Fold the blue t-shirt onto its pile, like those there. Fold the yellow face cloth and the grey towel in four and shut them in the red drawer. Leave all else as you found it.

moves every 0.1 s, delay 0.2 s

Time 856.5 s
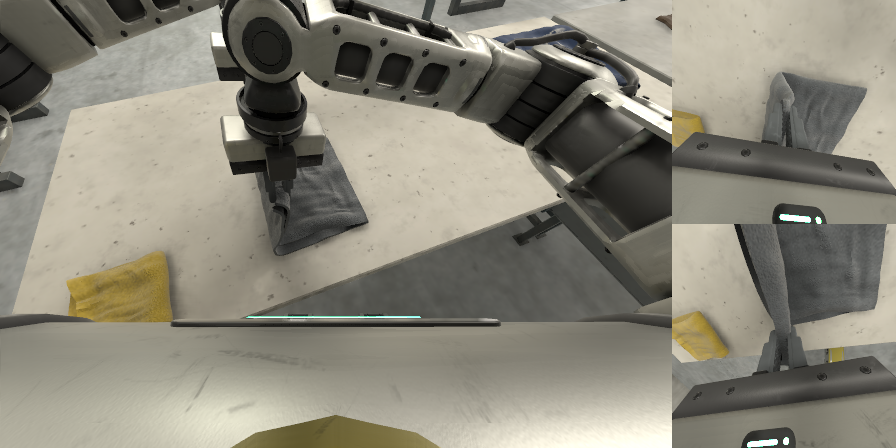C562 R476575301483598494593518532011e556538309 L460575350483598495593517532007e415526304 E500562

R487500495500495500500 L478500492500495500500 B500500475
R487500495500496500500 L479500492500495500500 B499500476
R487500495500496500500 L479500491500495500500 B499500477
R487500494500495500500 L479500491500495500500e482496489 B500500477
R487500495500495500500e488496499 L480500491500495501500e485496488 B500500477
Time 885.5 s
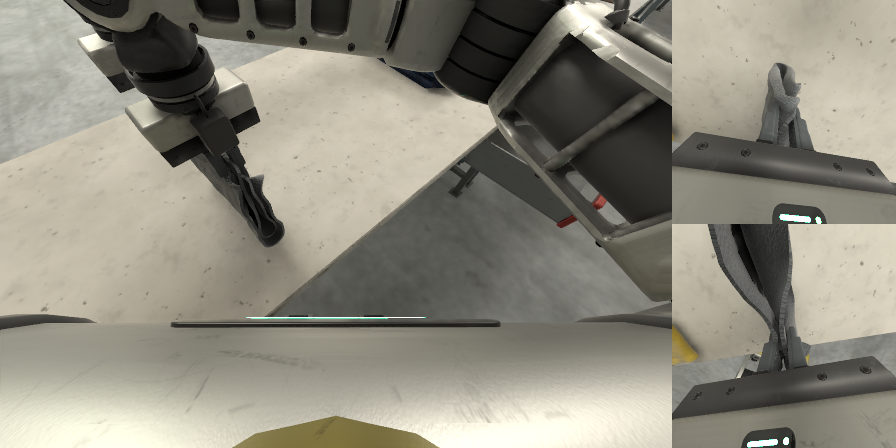C562 R464566304500600500571500571011e536522307 L434566337500600500571500571015e388517282 E500562

R511499506500489500500 L501499495500490500500
R512499508500489500500 L502499495500489500500
R513499509500490500500 L502499495500489500500
R514499509500490500500 L502499494500490500500
R514499509500489500500 L503499494500490500500
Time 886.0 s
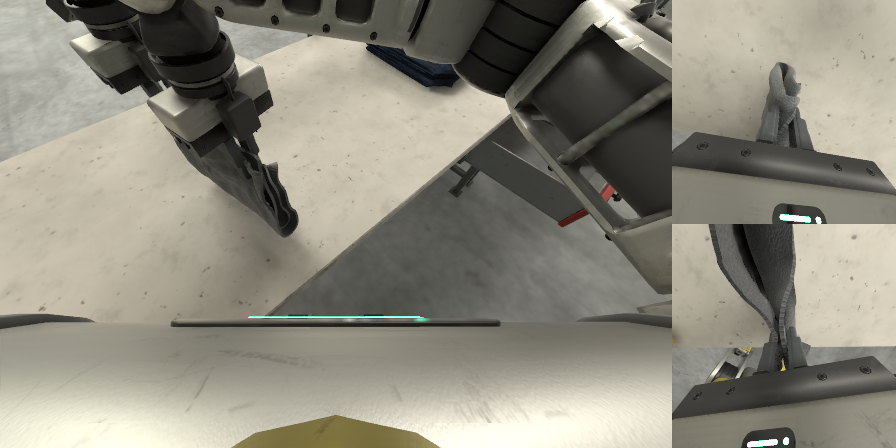C562 R471565309500600500555500583010e541522309 L435565334500600500555500583014e387516281 E500562

R513499508500489500500 L503499494500490500500
R511499508500490500500 L503499494500490500500
R510499508500490500500 L503499495500489500500
R510499508500490500500 L503499495500489500500
R509499508500490500500 L503499494499490500500
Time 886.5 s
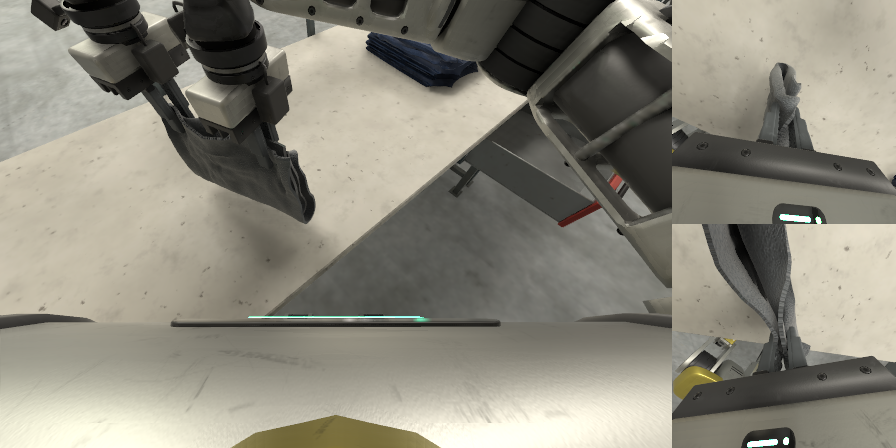C562 R477565313500600499539500592010e548522310 L437565331500600500539500592014e386516280 E500562

R508499508500490500500 L503499494499490500500
R508499508500490499500 L503499494500490501500
R508499508500489500500 L504499494500490501500
R508499508500489500500 L504499494500490500500
R508499508500490500500 L505499494500490500500
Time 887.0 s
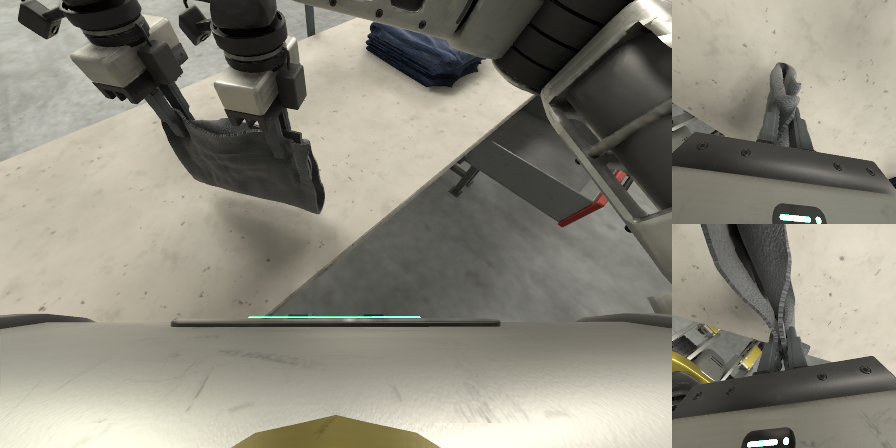C562 R481564317500600499524501597010e552523310 L439564328499600500524500597014e386516280 E500562

R507499509500490500500 L504499494500489500500
R507499509500490500500 L505499494500489500500
R507499509500490500500 L505499493500490500500
R506499508501490500500 L505499493500490500500e500496499
R505499506501492500500 L504499495499492500500e500495499
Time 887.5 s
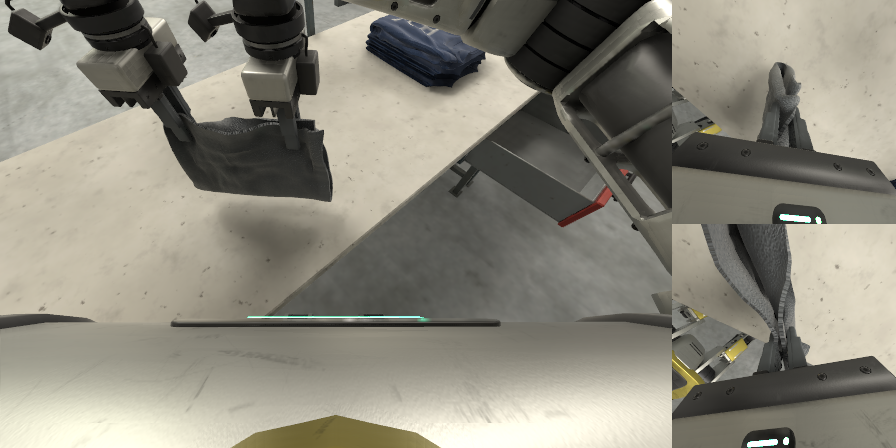C562 R485564322500600499506501600010e555523310 L441564325499600500506500600014e386516279 E500562

R502499503500495500500
L501500499500498500500
L500500500
hold
hold
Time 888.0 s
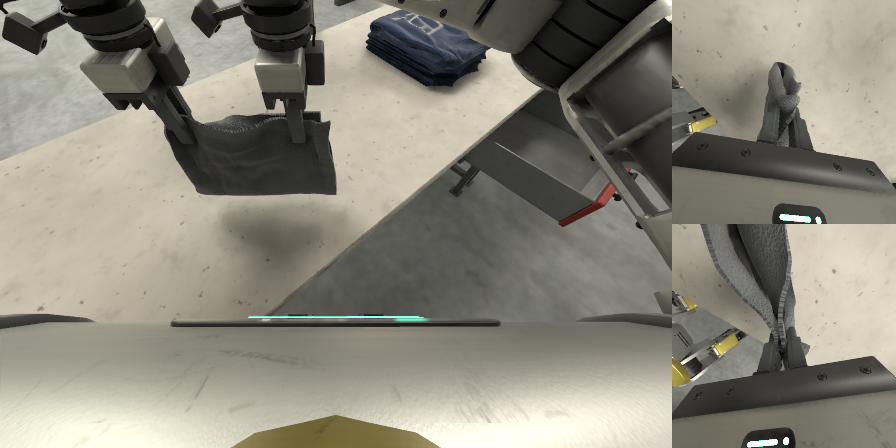C562 R486563323500600500499500600010e556522310 L442563323499600500500500600014e386514279 E500562

hold
hold
hold
hold
hold
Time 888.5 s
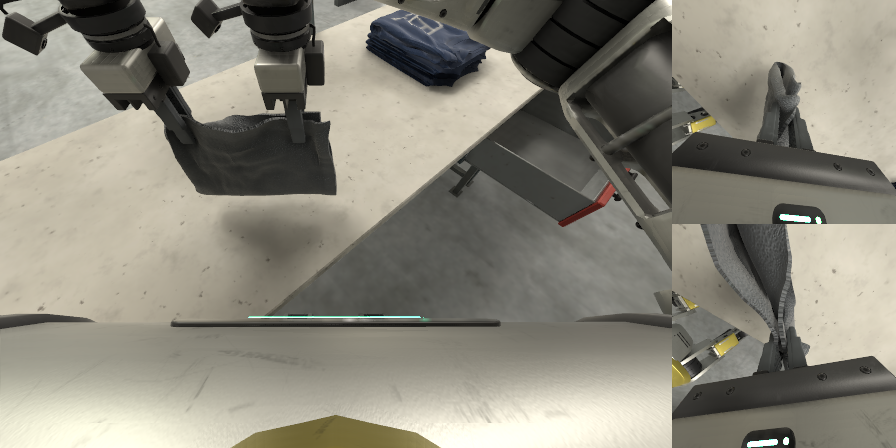C562 R486563323500600500499500600010e556522310 L442563323500600500500500600014e386514279 E500562

hold
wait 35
B498500500
B489500500
B473500500
B458500500
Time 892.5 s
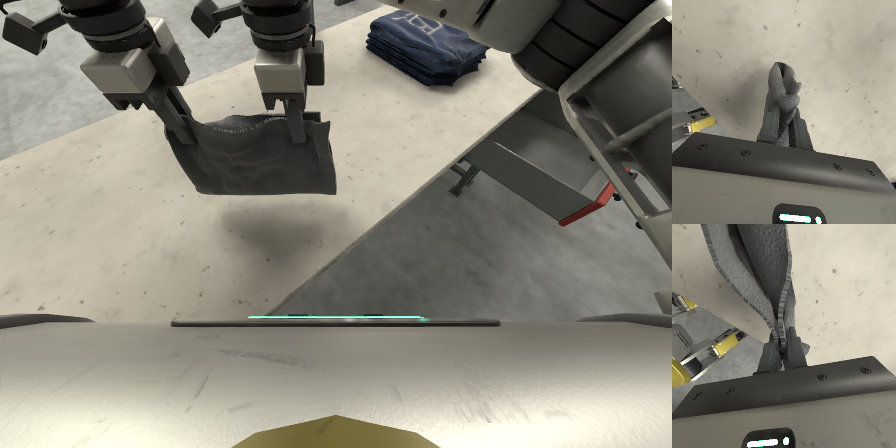C562 R486563323500600499499501600010e556522310 L442563323500600500500500600014e386514278 E500562

B448500499
B446500499
B450500499
B460500500
B474500500
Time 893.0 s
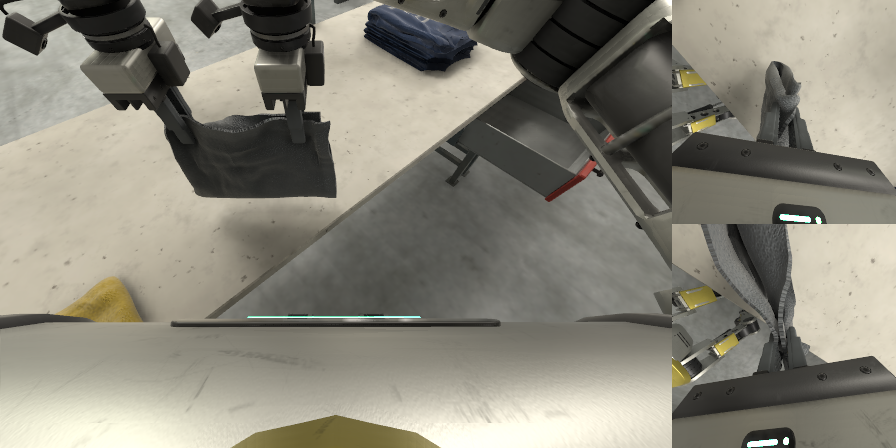C562 R486563323500600500499500600010e555522311 L442563323499600500500500600014e386514279 E500562

B491500499
B500500493
B503500483
R501500500 B501500471
B500500460
